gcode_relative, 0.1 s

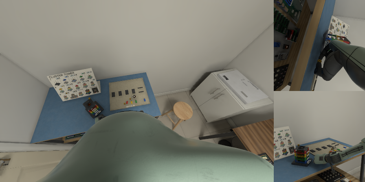R 423 237 15, 64 -58 -49, 68 73 2, 4, tips 23 39 129, 24 71 131, 8 54 76, -14 52 67. Base. Camera 97 -14 941, 52 -11 -85, -20 -98 0

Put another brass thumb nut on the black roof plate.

G91 G1 X0.0 Y0.0 Z0.0 A0.0 B0.0 C0.0 S0.0
